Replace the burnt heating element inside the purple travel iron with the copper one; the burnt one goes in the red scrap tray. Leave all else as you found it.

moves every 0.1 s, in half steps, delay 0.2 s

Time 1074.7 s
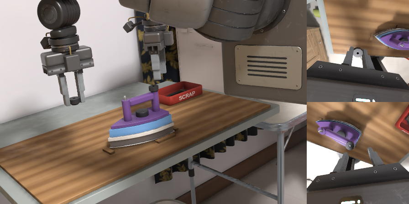C519 R501570526500600500520500598060e546480567 L447571480499600500587500550026e439483425

R596482570500484498500e602466550 L582490571
R595484567500484498500e606464543 L578490568
R582484559500486500500 L566492560
R565490543500488500500 L550494544
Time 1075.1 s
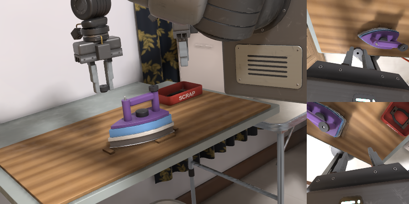C519 R520567540500600500509500600060e566475578 L464569494500600500587500550026e447480441

R537494528 L532496527
R516496513 L512500511
hold
hold
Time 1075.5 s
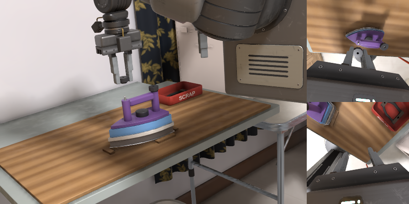C519 R532565548499600500503500600060e577475583 L473568503500600500587500550026e451480448

hold
hold
hold
hold
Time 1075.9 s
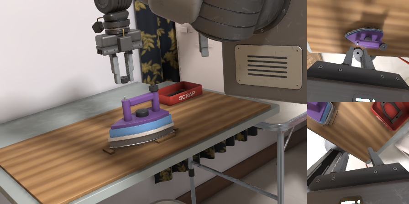C519 R531565548500600500503500600060e577474583 L473569502500600500587500550026e451481448

R498500498
hold
hold
hold
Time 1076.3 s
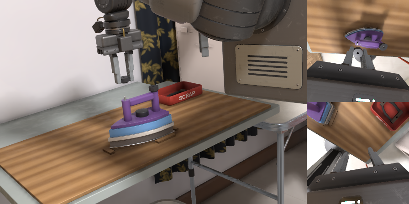C519 R531565548500600500503500600060e577474583 L473569502500600500587500549026e451481448

L496516501
L491532504
L493540503
L496536501
L500528500
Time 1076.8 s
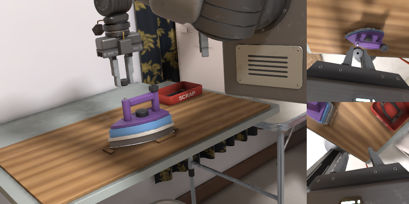C519 R531565548500600500503500600060e577474583 L472572503500600500587500549026e450484449

L500518500
L502512500
L500510500
L500506500
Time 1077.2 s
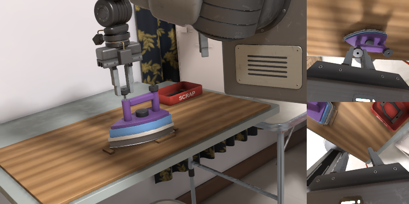C519 R531565548500600500503500600060e577474583 L471578503500600500587500549026e449487450

hold
hold
hold
hold
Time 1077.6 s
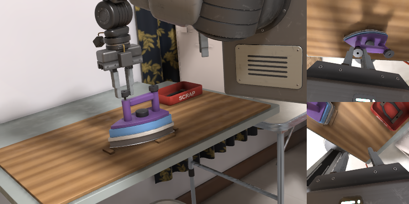C519 R531565548500600500503500600060e577474583 L471579503500600500587500549026e449488450

hold
L500500498
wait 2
L501506496
L501512496500502500500
L501510496500518500500
L503506496498540500500e507490505
L502502498498576500500
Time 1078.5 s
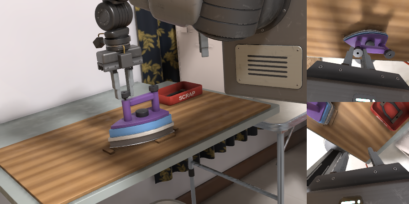C519 R531565548500600500503500600060e577474583 L471580503500600501587500548026e449489450

L502502498498608500500
L501502496498628500500
L501502496500632500500e512474502
L501502496500634500500
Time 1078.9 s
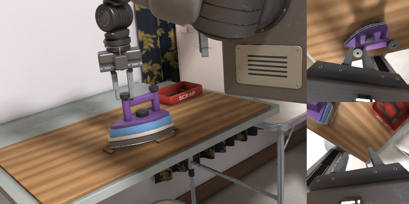C519 R531565548500600500503500600060e577474583 L471580503500600500600500496026e451485451

L501502496500634500500
L501502496498632500500
L501502496498632500500e517476507
L501502496500632500500
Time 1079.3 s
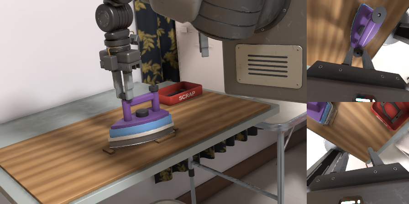C519 R531565548500600500503500600060e577474583 L471580503500600500559500419026e453481452

L501502496500632500500e521472508
L501502496500632500500
L500502498500634502500
L500502498500632502500e507492503
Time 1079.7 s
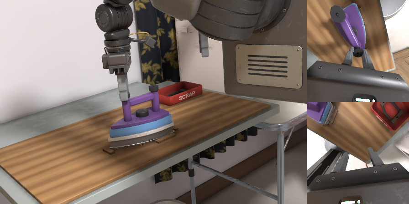C519 R531565548500600500503500600060e577474583 L471580503500600500475500403026e457475453

L500502498500634500500
L500502498500632500500e498504500
L500502498500632502500
L500502498500630500500e498504500
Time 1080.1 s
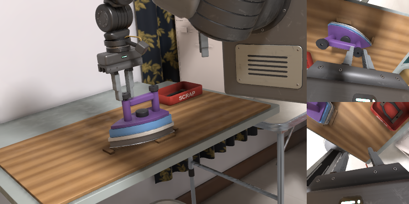C519 R531565548500600500503500600060e577474583 L471580503500600500409500459026e458474453

L500502498500630500500
L502502498500632500500e496506499
L502502498500632502500
L502502498500630500500e498502500
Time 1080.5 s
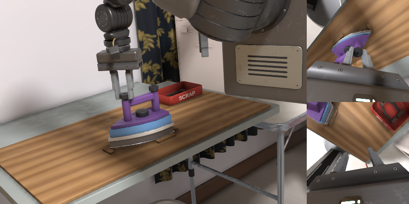C519 R531565548500600500503500600060e577474583 L471580503500600500411500545026e458474453

L502502498500632500500e498502500
L502502498500630500500
L502502498500624500500
L503502496500582500500
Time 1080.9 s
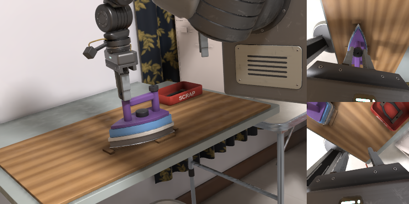C519 R531565548500600500503500600060e577474583 L471580503500600500479500598026e458474454

L503502496500536500500
hold
hold
L502502498500482500511
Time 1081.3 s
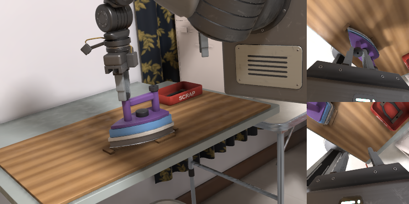C519 R531565548500600500503500600060e577474583 L471580503500600500526500596026e460472454

L502500498500460500500
L502500498500422500500
L500498498500390500500
L500498500500372500500
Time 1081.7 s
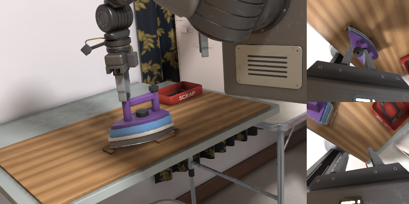C519 R531565548500600500503500600060e577474583 L472580503500600500510500600037e458473454

L500500500500370500500e485520495
L500500502500368500500
L500500500500368500500
L500498500500368500500
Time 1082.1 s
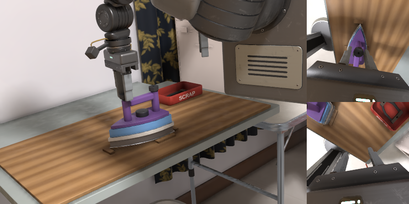C519 R531565548500600500503500600060e577474583 L472580503500600500432500574037e455478452

L500500500502370500500
L500500500502370500500e489520496
L500500500500370500500
L500498500500368500500
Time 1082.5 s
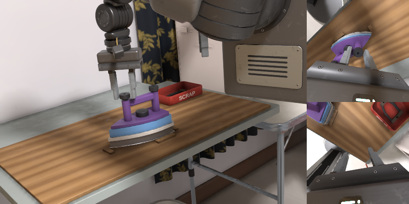C519 R531565548500600500503500600060e577474583 L472580503500600500400500493037e452483451

L500500500500368500500
L500502498500368500500
L500500500500368500500e494518501
L500500500500368500500e502498502
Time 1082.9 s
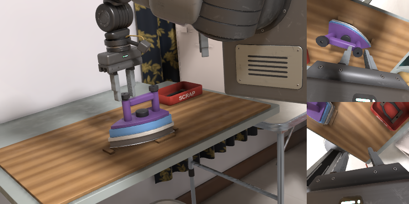C519 R531565548500600500503500600060e577474583 L471580503500600500442500418037e449488450

L502500500500370500500
L502500498500370500500e502498500
L500500500500366500500e502496500
L498500500500368500500
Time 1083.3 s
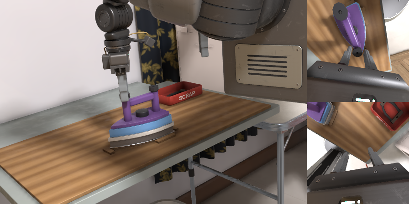C519 R531565548500600500503500600060e577474583 L472580503500600500527500404037e449489451

L500498500500370500500e502494500
L500500500500368500500
L500500500500368500500e498504500
L500500500500368500500e500500500
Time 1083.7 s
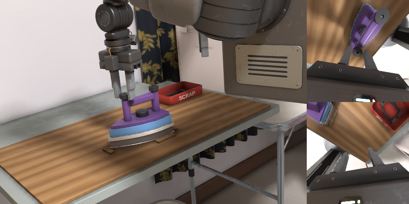C519 R531565548500600500503500600060e577474583 L471580503500600500592500460037e449488451

L500500498500376500500e500496498
L500500498500418500500
L500498500502464500500
hold
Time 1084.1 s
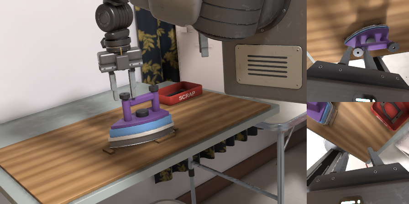C519 R531565548500600500503500600060e577475583 L472580503500600500590500543037e449489451

L500500500500500500500
hold
hold
L502500500500518500463
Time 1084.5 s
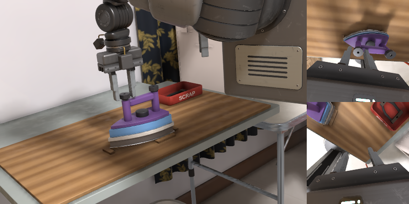C519 R531565548500600500503500600060e577474583 L471580503500600500587500550037e449489451

L500500500500540500500
L500500500500578500500
L500500500500608500500e510476502
L500500500500626500500
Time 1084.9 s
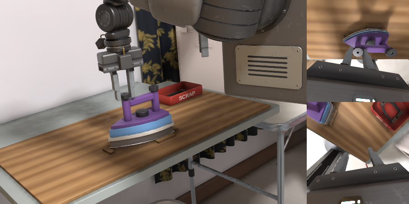C519 R531565548500600500503500600060e577474583 L471580503500600500594500534027e449488451

L502500500500630500500
L502500500500632500500e513476505
L502500498500632500500
L502500498500632500500
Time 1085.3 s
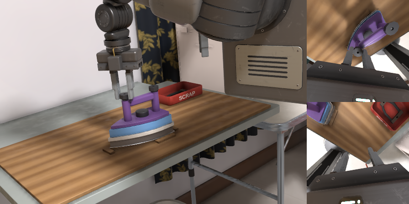C519 R531565548500600500503500600060e577475583 L471580503500600500588500453027e452483451

L502500498498632500500e517476507
L504500499498632500500
L504500499500632500500
L505500497500630500500e521474508
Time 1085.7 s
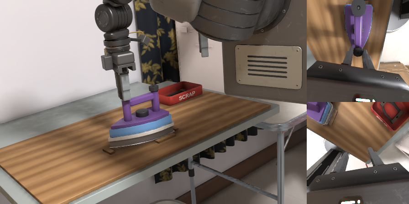C519 R531565548500600500503500600060e577475583 L471580503500600500518500402027e455478452

L503500496498634500500
L503500496498632502500e509490506
L503502496498632502500
L503502496500630500500e500502502
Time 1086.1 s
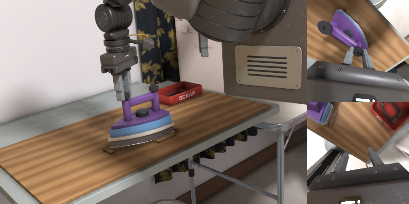C519 R531565548500600500503500600060e577474583 L471580503500600500435500424027e458474453

L503502496500632500500
L501502496498634500500e496506499
L501502496498632500500
L501502496498632500500e498504500
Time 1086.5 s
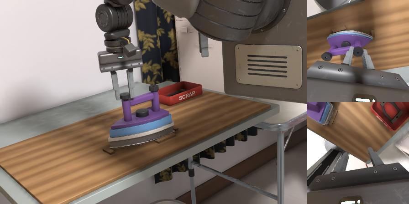C519 R531565548500600500503500600060e577474583 L471580503500600501400500502027e458474454

L501502496500630500500e500502500
L501502496500630500500e496504499
L499502496500630500500e496504499
L499502496498632500500
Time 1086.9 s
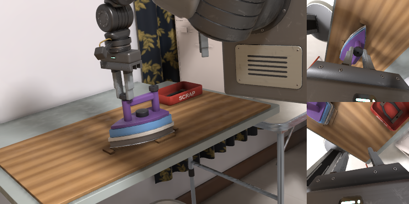C519 R531565548500600500503500600060e577474583 L472580503500600500439500579027e458474454

L498502498498622500500
L498502498500580500500
L498500498500536500500
hold
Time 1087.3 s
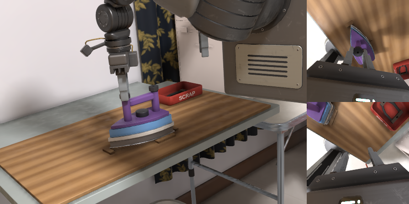C519 R532565548500600500503500600060e577474583 L472580503500600500519500598027e459472454

hold
hold
L498500498500482500510
L498500498500458500500
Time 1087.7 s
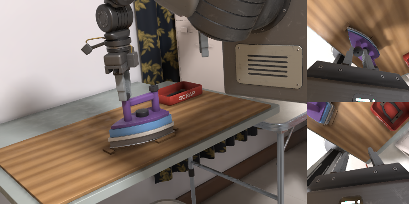C519 R531565548500600500503500600060e577474583 L472580503500600500527500596027e459472454

L498500498500422500500
L500500500500390500500
L500500500500372500500
L500500500500368500500
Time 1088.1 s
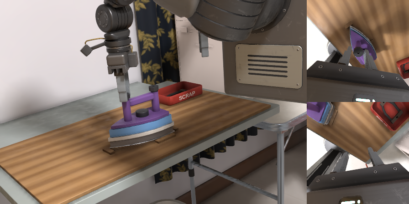C519 R531565548500600500503500600060e577474583 L471580503500600500492500600037e457475453

L500500500500368500500e487520495
L500500500500368500500
L500500500500368502500
L502500500500368500500
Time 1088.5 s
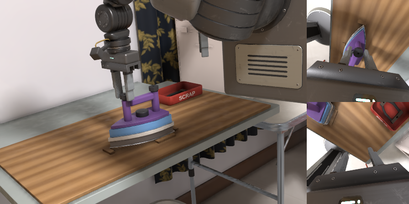C519 R531565548500600500503500600060e577474583 L471580503500600500417500556037e454479452

L500500500500370500500
L500500500500368500500e489520496
L500500500500368502500
L502500500500368502500
